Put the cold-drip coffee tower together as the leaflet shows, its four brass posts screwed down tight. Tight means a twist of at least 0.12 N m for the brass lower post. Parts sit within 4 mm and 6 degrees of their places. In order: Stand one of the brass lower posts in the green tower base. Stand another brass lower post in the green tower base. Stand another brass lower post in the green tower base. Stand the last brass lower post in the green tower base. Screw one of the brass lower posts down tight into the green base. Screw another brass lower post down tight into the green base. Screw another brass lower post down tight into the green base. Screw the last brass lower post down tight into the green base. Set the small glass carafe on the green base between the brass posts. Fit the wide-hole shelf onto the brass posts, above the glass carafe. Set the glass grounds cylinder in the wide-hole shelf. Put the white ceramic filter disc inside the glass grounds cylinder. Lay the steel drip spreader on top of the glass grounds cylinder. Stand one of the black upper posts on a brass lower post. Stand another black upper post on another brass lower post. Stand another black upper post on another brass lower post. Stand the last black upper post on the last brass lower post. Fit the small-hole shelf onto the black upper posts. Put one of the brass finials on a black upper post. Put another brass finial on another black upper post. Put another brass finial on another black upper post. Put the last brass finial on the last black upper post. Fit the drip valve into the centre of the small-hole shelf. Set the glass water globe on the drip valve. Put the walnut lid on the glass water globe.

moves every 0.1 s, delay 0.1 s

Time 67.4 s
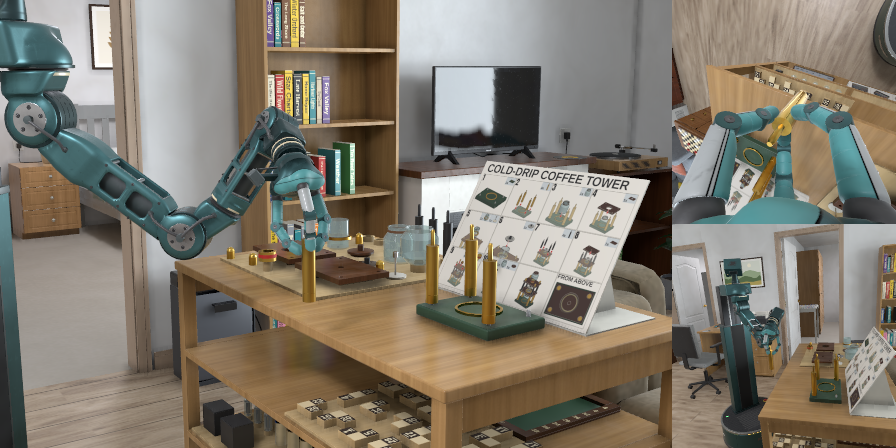C511 R480575591517593468481534592018t500484651i516509652m484509652e424576631

Ri470486480m529486480 B469503418
Ri470486480m529486480 B470503421
Ri470486480m529486480 B472502425
Ri470486480m529486480 B474502430
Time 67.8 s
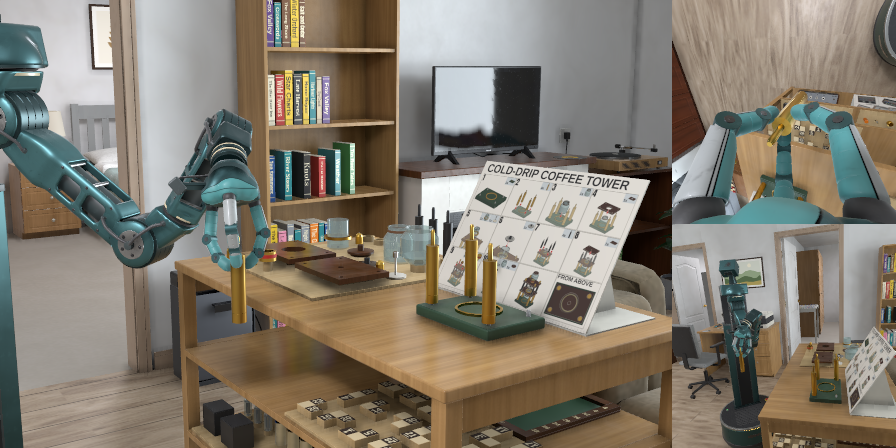C511 R456575566510593466501534594018t500484651i516509652m484509652e411576618

R501500501i470486480m529486480 B475502434
R501500501i470486480m529486480 B477502438
Ri470486479m529486480 B480502445
Ri470486479m529486479 B482501453
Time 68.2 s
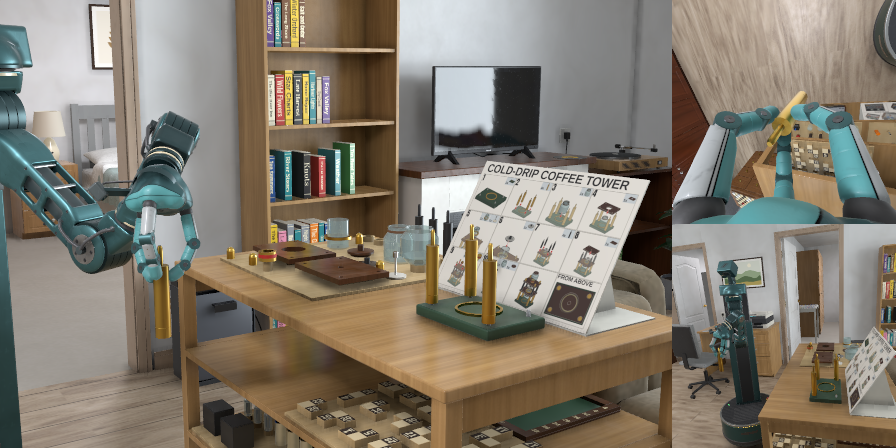C511 R427575547503593464520534592018t500484651i516509652m484509652e391577606

R501500501i470486479m529486479 B485501460
Ri470486479m529487479 B488501466
Ri470486479m529487480 B491501472
R501500500i470486479m529487480 B493501481
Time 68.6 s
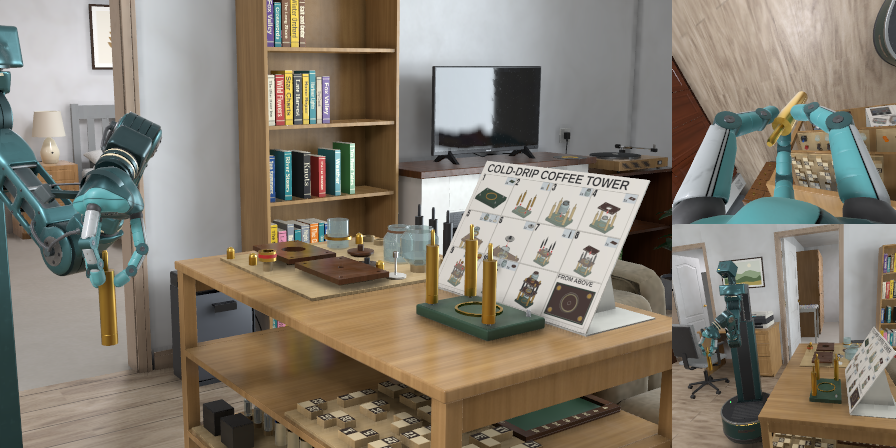C511 R412575541499593464529534589018t500484651i516509652m484509651e382577603

Ri470486479m529487480 B496501490
R502499501i470486479m529487480 B501501496
Ri470486479m529487480 B507501499
Ri470486479m530487480 B513501498
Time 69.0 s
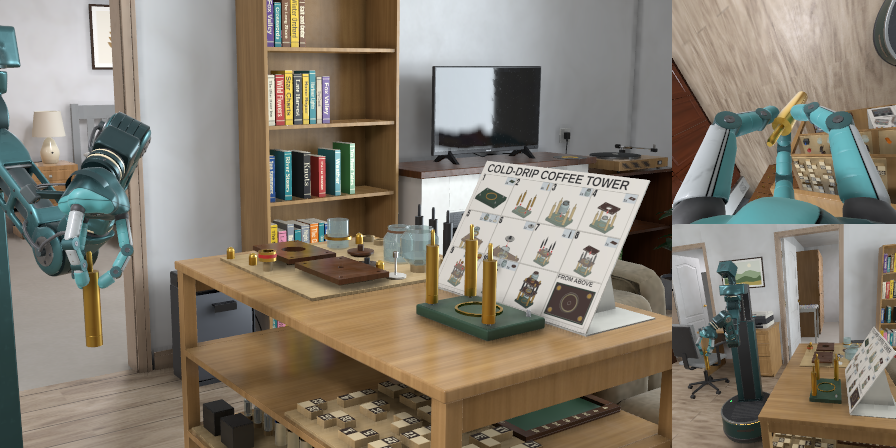C511 R410575540499593464530535589018t500484651i516509652m484509651e381576603

Ri470487479m530487480 B520501497
Ri470487479m530487480 B528500495
Ri470487479m530487480 B535500493
Ri470487479m530487479 B542500493
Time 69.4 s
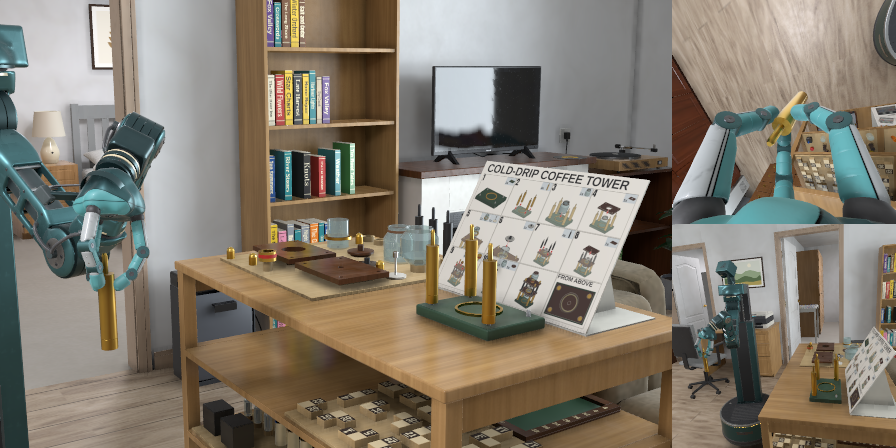C511 R419575533499593464530535589018t500484651i516509652m484509651e390576595

Ri470487479m530487479 B547500495
Ri470487479m530487479 B553500494
Ri470487479m530487479 B558499494
Ri470487479m530487479 B563499494
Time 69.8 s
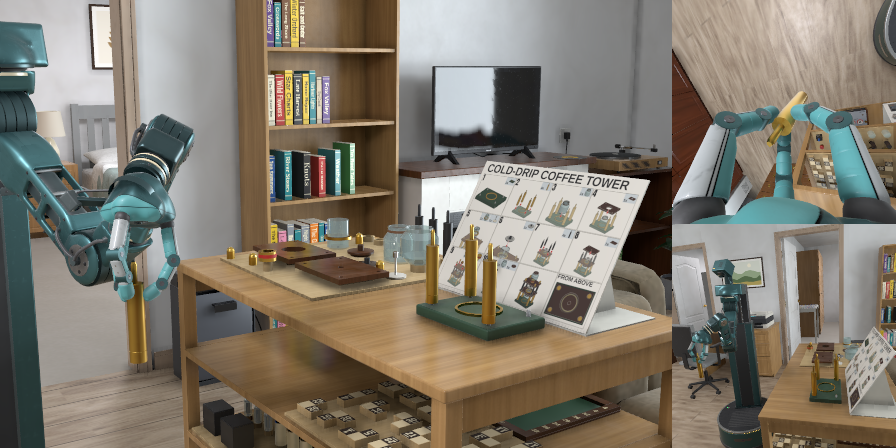C511 R434575518498593464530535589018t500484651i516509652m484509651e405576580

Ri470487479m530487480 B566499496
Ri469487479m530487480 B570499497
R500500500i469487479m530487480 B572499497
Ri469487479m530487480 B575499498
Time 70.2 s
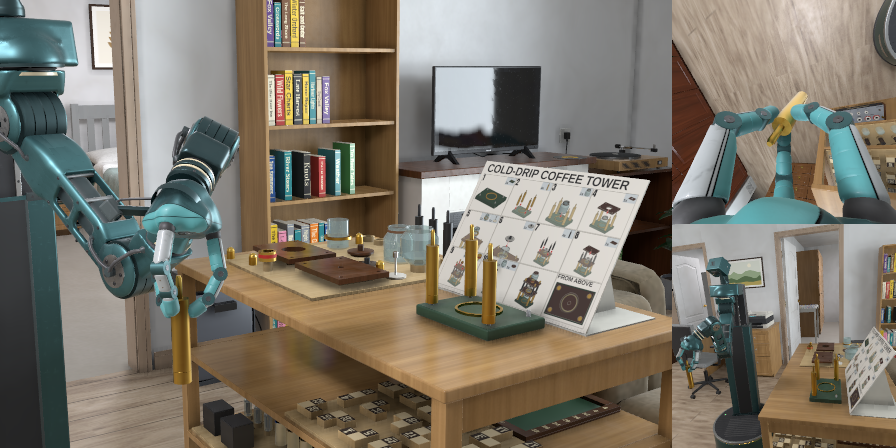C511 R454575498498593464531535589018t500484651i516509652m484509651e425576560

Ri469487479m530487480 B576499499
Rt500518491i469487479m530487480 B577499499
Ri469487479m530487480 B576499499
Ri469487479m530487480 B575499500
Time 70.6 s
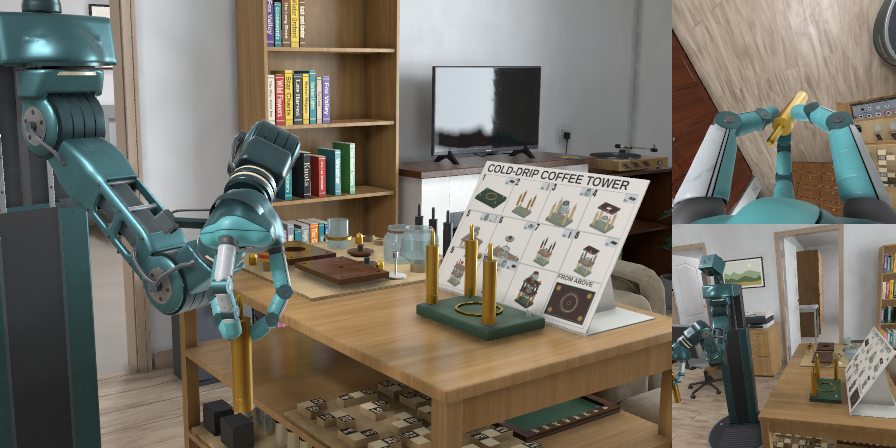C511 R473575478498593464531534588018t500484652i516509652m484509651e442576544

Ri469487479m530487480 B573499501
Ri469487479m530487480 B571500501
Ri469487479m530487480 B569500501
Ri469487478m530487479 B565500500
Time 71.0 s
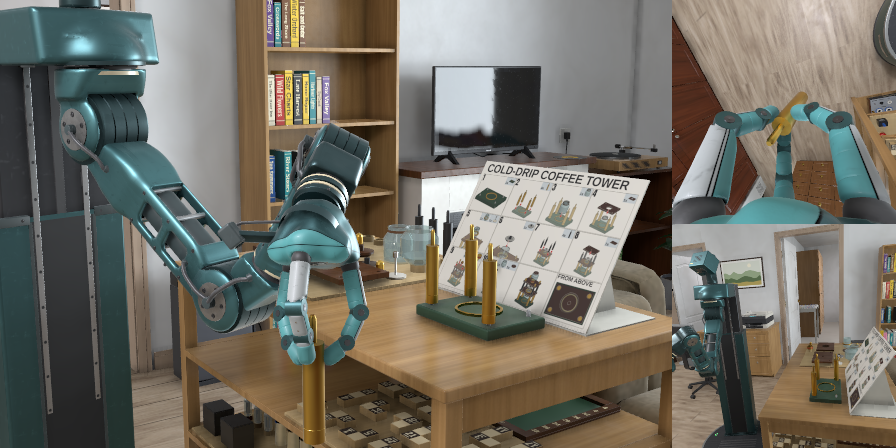C511 R498575454498593464531534588018t500484652i516509652m484509651e469576517

Ri469487478m530487479 B561499499
Ri469487478m530487479 B556500500
Ri469487479m530487480 B551500501
Ri469487479m530487480 B545500501
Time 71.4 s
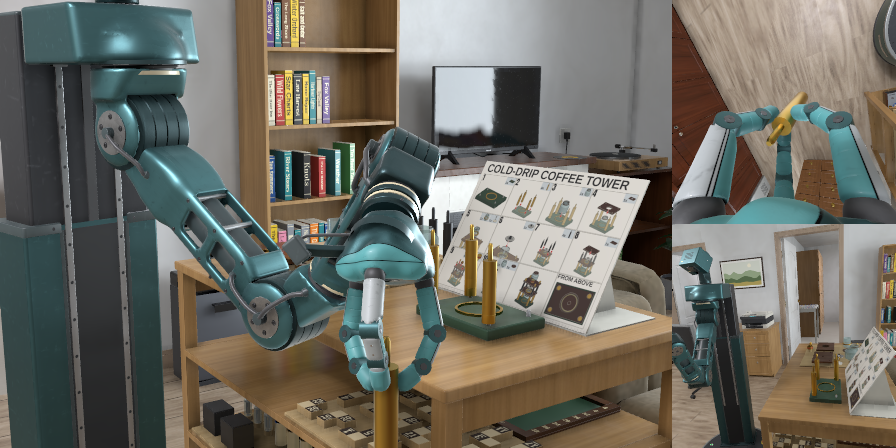C511 R515575438498593464531534588018t500484652i516509652m484509651e486576501

Ri469487479m530487480 B539500499
Ri469487479m530487479 B532500500
Ri469487479m530487479 B525500500
Ri469487479m530487479 B518500500
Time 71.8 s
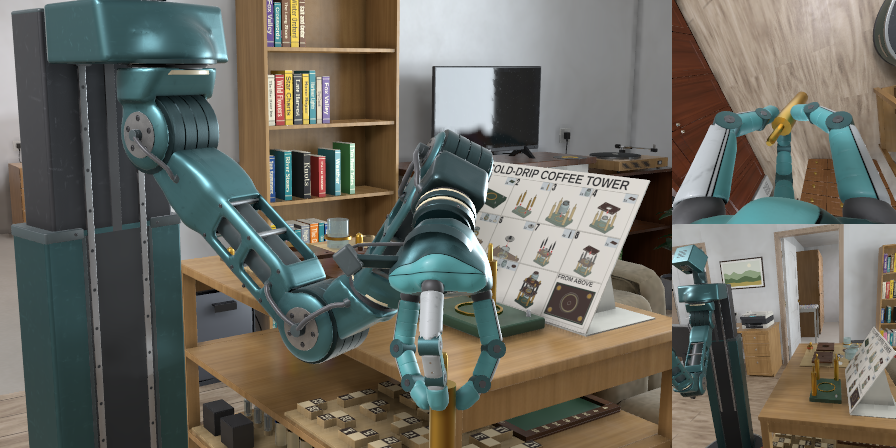C511 R525575428498593464532534588018t500484652i516509652m484509651e496576491

Ri469487479m530487479 B511500500
Ri469487479m530487479
Ri469487479m530487479 B500500505
Ri469487479m530487479 B500500513
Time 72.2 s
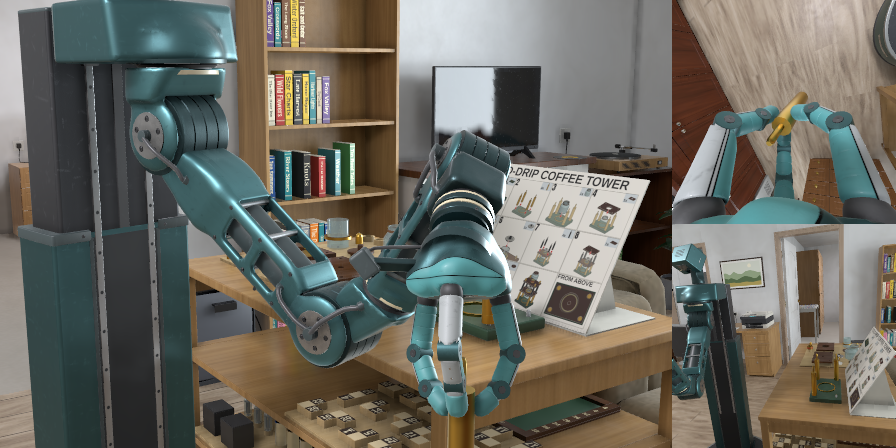C511 R527575426498593464532534588018t500484652i516509652m484509651e498576489

Ri469487478m530487479 B502500522
Ri469487478m530487479 B503500530
R502501500i469487478m530487479 B503500538
R501500501i469487478m530487479 B504500545
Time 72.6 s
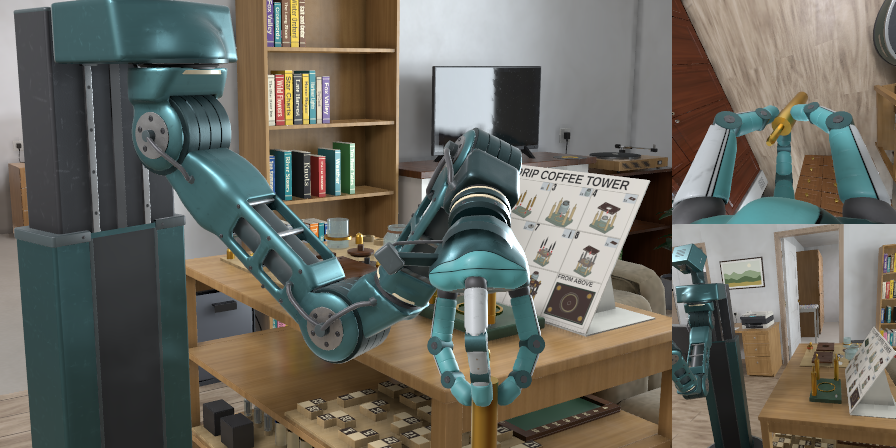C511 R537575433501593464524534591018t500484652i516509652m484509651e503576494

Ri469487478m530487479 B505500552
Ri469487478m530487479 B505500559
R501500501500499500500i469487478m530487479 B506500565
Ri469487478m530487479 B506500570
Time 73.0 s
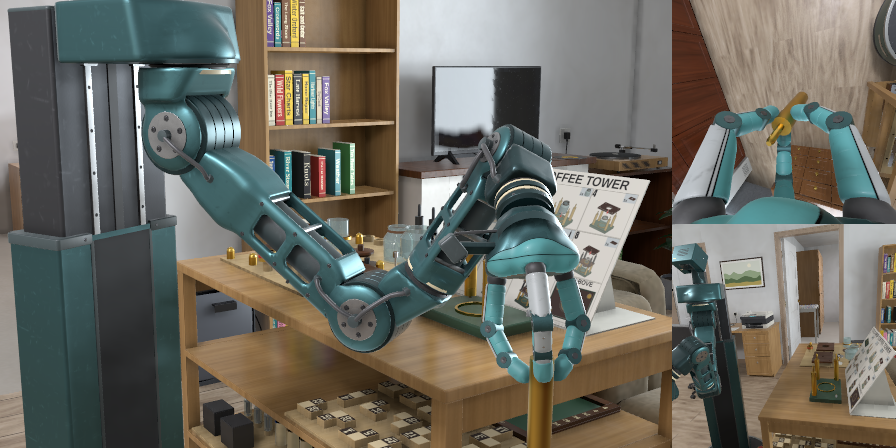C511 R552575448506593465511534593018t500484652i516509652m484509651e510576502

R501499501i469487478m530487479 B507500575
Ri469487478m530487479 B507500579
Ri469487478m530487479 B508500583
Ri469487478m530487479 B508500586
